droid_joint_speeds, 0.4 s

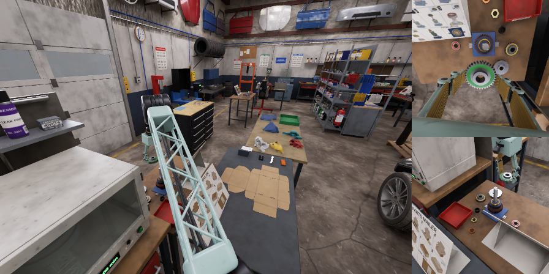R joints 42 63 57 7 52 -34, 850 -698 277, 16 -3 -99, 20 98 1, 93. Torso joints 287. Camera 17 125 989, 36 -83 -43, -92 -40 0

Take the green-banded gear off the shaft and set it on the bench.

[-0.07, 0.42, -0.59, -0.09, 0.14, 0.45, 0.55, 0.000]
